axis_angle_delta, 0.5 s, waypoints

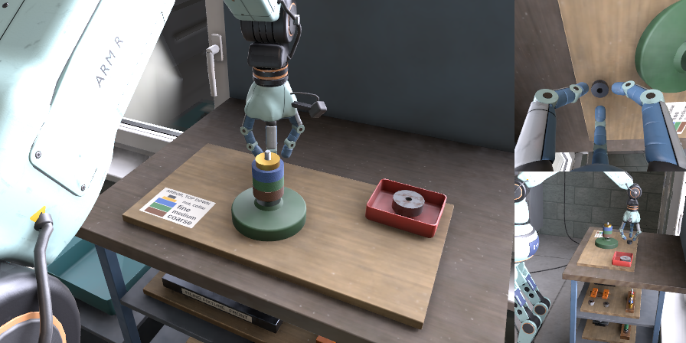R 574 89 54, 1 -1 -100, -83 56 -1, 40, tips 0 -28 147, 25 14 146, -24 14 146. Base. Camera -65 -233 494, 73 40 -55, 47 -88 -3

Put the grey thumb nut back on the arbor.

position: 0.0 0.0 -2.2; rotation: -0.06 0.47 -0.88 0.2; gripper: 2.3; thumb: 0.0 0.7 0.0; index: -0.8 -0.4 0.0; middle: 0.8 -0.5 0.0
base: 0.0 0.0 0.0
